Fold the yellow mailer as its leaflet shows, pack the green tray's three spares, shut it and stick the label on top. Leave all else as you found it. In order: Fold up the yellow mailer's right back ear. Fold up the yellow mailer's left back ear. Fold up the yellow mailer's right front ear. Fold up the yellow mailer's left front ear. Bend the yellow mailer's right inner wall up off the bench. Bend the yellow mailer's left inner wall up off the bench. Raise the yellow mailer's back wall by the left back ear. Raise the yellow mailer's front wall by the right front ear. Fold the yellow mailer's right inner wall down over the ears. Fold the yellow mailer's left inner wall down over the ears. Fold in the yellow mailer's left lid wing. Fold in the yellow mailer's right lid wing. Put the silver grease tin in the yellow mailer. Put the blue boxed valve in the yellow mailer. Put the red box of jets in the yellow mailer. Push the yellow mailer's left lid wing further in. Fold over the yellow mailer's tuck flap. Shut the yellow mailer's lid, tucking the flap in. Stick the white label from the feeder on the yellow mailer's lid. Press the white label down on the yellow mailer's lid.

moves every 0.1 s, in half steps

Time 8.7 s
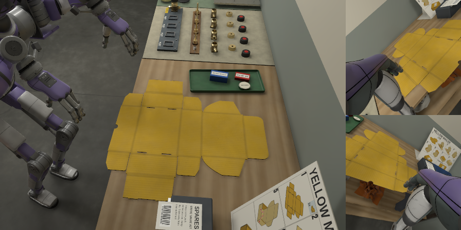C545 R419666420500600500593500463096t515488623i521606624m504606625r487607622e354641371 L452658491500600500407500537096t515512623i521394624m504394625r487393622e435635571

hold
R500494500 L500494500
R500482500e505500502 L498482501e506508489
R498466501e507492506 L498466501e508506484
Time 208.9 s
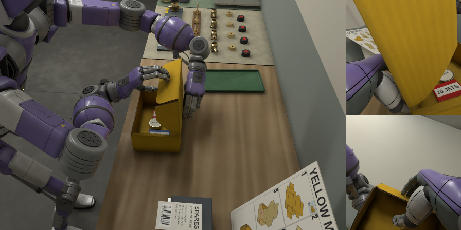C545 R493657443591536520537407497054t516513624i521580625m504584624r487584620e449645361 L514691446480594473493526596060t516491624i523415625m507416625r490460566e463639518

R494496500501500524500
R490488499500500532500m500498501r501501499e502478494 Lt502501500
R490480501502500534500i500496500m500494502r499496503e506472494 L500500500
R490474501502500534500m500492502r498495503e506470496 Lt501501500
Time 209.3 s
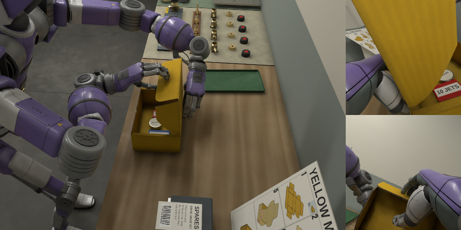C545 R490654443582553521555417496055t515514625i521581626m504586624r489586619e450641360 L514691446480594473493526596060t516491624i523415625m506416625r490460566e463639518

R492472502502500536500i500496500m500492502r498494503e506470496
R494468500502500536500i500499500m500492501e506466498 Lt501501501
R498468500502500534500m500493500e506464498
R504466500500500534500i500501500e506460498 Lt500500501
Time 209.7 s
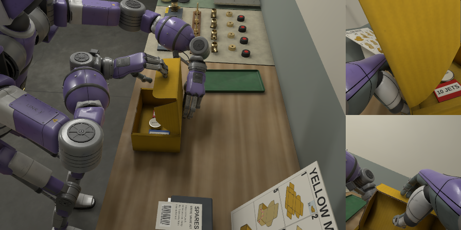C545 R489649443566572522574433495050t515514625i521578626m504580626r487580622e451634359 L514691446480594473493526596061t516492625i523415625m506416625r490460566e463639518

R510460501500500532500e504460496
R514454499503500526500e502460498
R520442499503500526500m500501500e504454500
R526430497502500532500m500502500e504446502 Lt499500499
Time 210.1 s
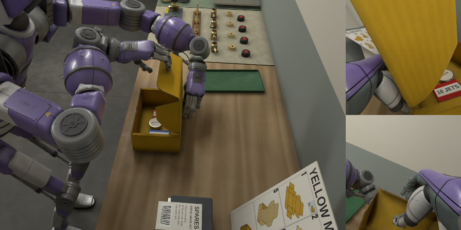C545 R490641443551583522586449494048t515514625i521579626m504576625r487580622e452624359 L514691446480594473493526596061t516491625i523415625m506416625r490460566e463639518

R536440498502500534500m500503500 Lt499499499
R546464497502500530500
R554488497503500526500
R556502497503500522500
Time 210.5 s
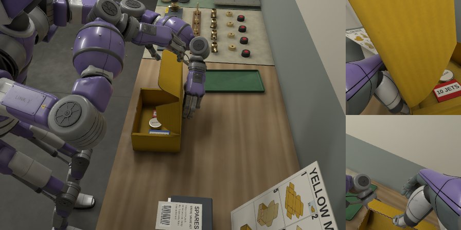C545 R498630442530592524595470493050t515514625i521579626m504579626r487580622e453618361 L514691446480594473493526596060t515491624i523415625m506416625r490460566e463639518

R540508496501500514500
R518506497500500506500
hold
hold
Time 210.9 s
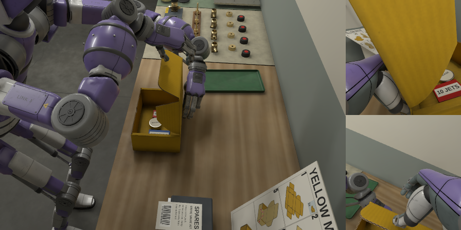C545 R505631442522595524598479494050t515514625i521579626m504579626r487580622e454618362 L514691446480594473493526596060t515490624i523415625m506416625r490460566e463639518

R498504500
R490518499500500502500
R482534501500498504500
R474546503502498506500e495518488
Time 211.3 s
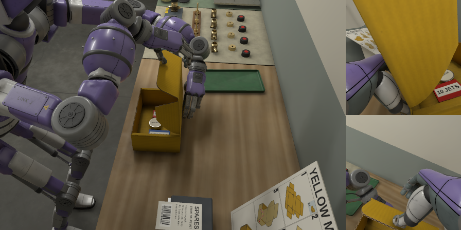C545 R502635442520595524598481494050t515515625i521579626m504579626r487580622e453620361 L514691446480594473493526596060t515490624i523415625m506416625r490460566e463639518

R470550500501500510500
R472556500501500514500
R480558501501500520500
R490558501501500526500
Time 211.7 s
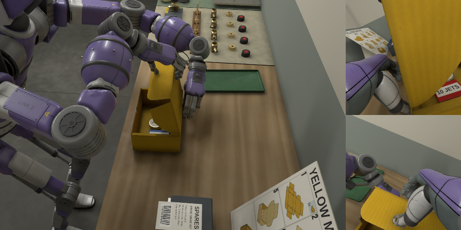C545 R496646442510596526599491494049t515515625i521579626m504579626r487580622e453625360 L514691446480594473493526596060t515490624i523415625m506416625r490460566e463639518

R496554502500500532500t500499499
R492546502502500536500
R486538499502500530500
R474534501500500506500
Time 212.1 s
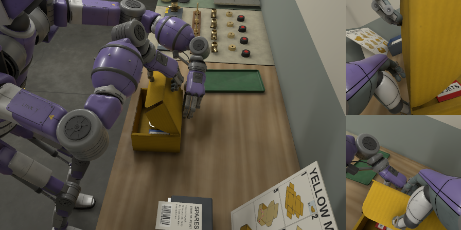C545 R494656442487596527599515494054t515511624i521579626m504580626r487580622e453629362 L514691446480594473493526596060t515490624i523415625m506416625r490460566e463639518

R462536502499500482500e487516481
R458536502498500468500i500499500
R464534502498500464500t500509500i500496499m500498499
R468536500498500462500t500511500m500497499
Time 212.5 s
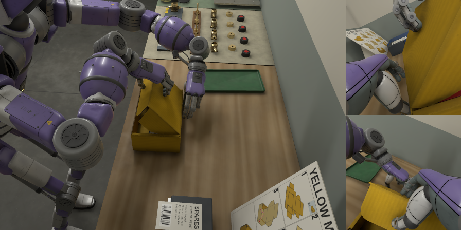C545 R487663443506597525600495494055t515509624i521578625m504581625r487581622e451634358 L514691446480594473493526596060t515490624i523415625m506416625r490460566e463639518

R470536500498500462500
R472536500498500464500t500509500
R476536501500500466500i500497500m499496500r500498500
R480536501500500470500e490536503
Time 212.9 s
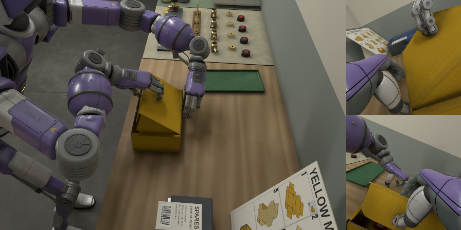C545 R482670443532592524595468495051t515513624i521577625m505581625r487581622e448642357 L514691446480594473493526596060t515490624i523415625m506416625r490460566e463639518

R482534501500500472500e492532506
R486530501499500474500m500498500e492530506
R490526499499500478500t500505500i499499500r500499500
R494516500501500486500t500503500
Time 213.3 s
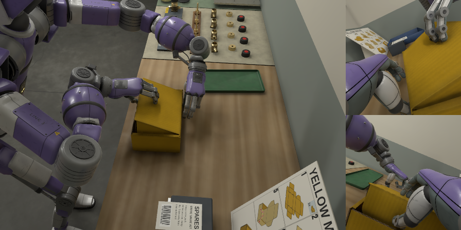C545 R479676443549584523587451496051t515513624i521577625m504581625r487580622e446648358 L514691446480594473493526596060t515490624i523415625m506416625r490460566e463639518

Rt500502500i499500500m500498500
Rm500499500r500499500
Rm500498500
Rt500505500i501499500
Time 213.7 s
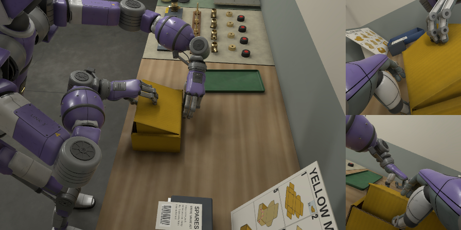C545 R479676443551583523586449495052t515512625i520577625m504581625r487581622e446649358 L514691446480594473493526596060t515490624i523415625m506416625r490460566e463639518

hold
R500500500500500506500t500503500i500499500m500499500 L502486504
R498498498501500516500t500499500i499500500m500501500r500501500 L503464512
R496496496501500524500t500499500i499501500 L501444520
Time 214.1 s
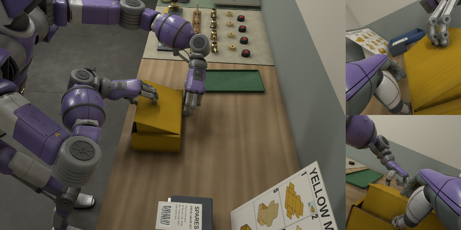C545 R478676443546585524588453495054t515511625i521577625m504582626r487582622e446648358 L514687447480594473493526596060t515490624i523415625m506416625r490460566e463638519

R496496496500500530500t500499500i500502500m500501500r500501500 L494432528500498498500e492462540
R496496496502500534500t500499500i500502500r500501500 L474442533502496494500e476458567
R498496498502500532500t500500499 L444468535503492488500
R498498498502500532500t500501500e504478496 L420486540503488484500
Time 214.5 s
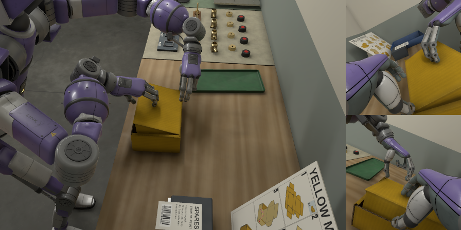C545 R477675442528593524596472495057t515510625i521579625m505584626r487584622e447645356 L511677453484595474491525597060t515490624i523415625m506416625r490460566e458630533

R500498500502502534500r500499500 L406492541503484482500
R500502500502500532500 L402498539503486484500
R498508500502500530500m499498499r500498500 L404504535503488484500
R498514500500500528500m499497499 L416516525501492488500e431488558
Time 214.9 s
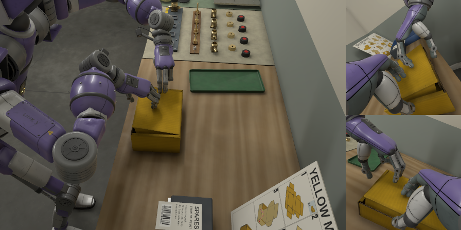C545 R476676442503597526600498495056t515511625i521579625m504584626r488584622e447642356 L489676463502597476483524596060t515490624i523415625m506416625r490460566e440626554

R498520500501500524500t500499500m500498500 L439530513500496494500
R498524500501500516500r499497500 L462536506
R498522500502500508500m501501501 L480532501
R500514500m500501500 L492524500
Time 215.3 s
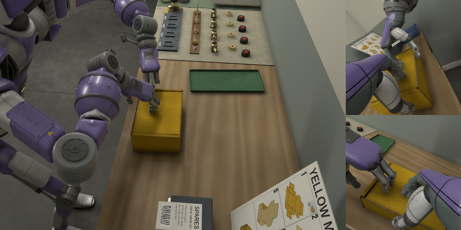C545 R475679442492596526599510495055t515511625i521579625m504582625r487583621e447642356 L480682464505597476481524595060t515490624i523415625m506416625r490460566e434627558

L498520500
L500516500
R498512500
Rr499500501
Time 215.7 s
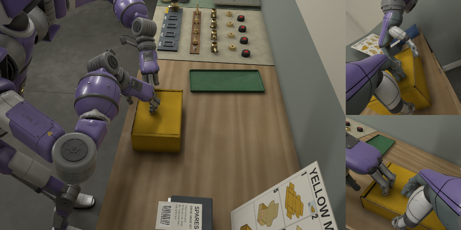C545 R476679442493596526599509495055t515511625i521579625m504582625r487582621e447643356 L480684464506597475482525595060t515490624i523415625m506415624r490460566e433628558

hold
Rr500499501 Lm500500502
R498498500t500506500i500494500m500494500r500494501
R498476500t500511500i500490500m500488500r500488501
R504450492500502500500t500512500i501495500r500488500e508466496
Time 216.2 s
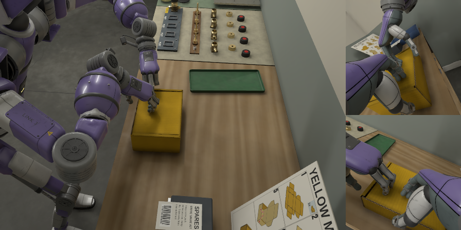C545 R475678442492596526599510495046t515515625i520575625m504577625r487577622e447642356 L480684464506597475482526595060t515490624i523415625m507416624r490460566e433628558

R513434481498502496500t500509500i501495500m500495500r500494500e505454486 Lm499500503
R524446459496502492500t500504500m500497500r500498500
R536468434495502486500t500502499i500498500m500499500r500499500
R542488420495502484500t500510497i499493499m500495499
